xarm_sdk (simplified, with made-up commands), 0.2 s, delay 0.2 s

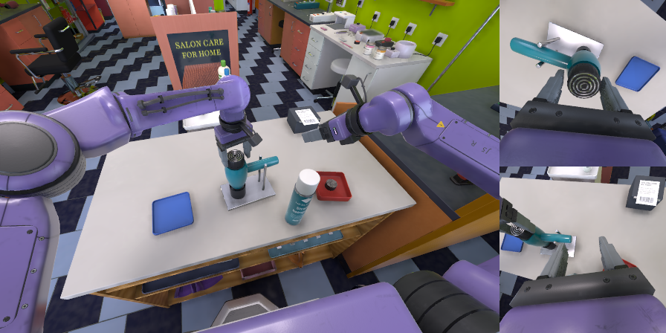R 495 -287 304, 64 27 -72, 39 -92 0, 59. L 525 -57 219, 0 0 -100, -30 95 0, 68. Base. Head -12 50. Camera 125 -16 650, 63 -13 -77, -21 -98 0
right.set_servo_cartesian([494.7, -287.3, 303.7, -179.8, -43.8, 22.6])
right.set_gripper_position(538)
left.set_servo_cartesian([525.4, -57.0, 219.2, 180.0, -0.1, -162.3])
left.set_gripper_position(611)
base.move(0.0, 0.0, 0.0)
head.move(-12.0, 50.0)

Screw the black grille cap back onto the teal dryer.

left.set_servo_cartesian([525.9, -57.0, 220.1, 180.0, -0.1, -162.0])
left.set_gripper_position(419)
head.move(-11.9, 49.9)
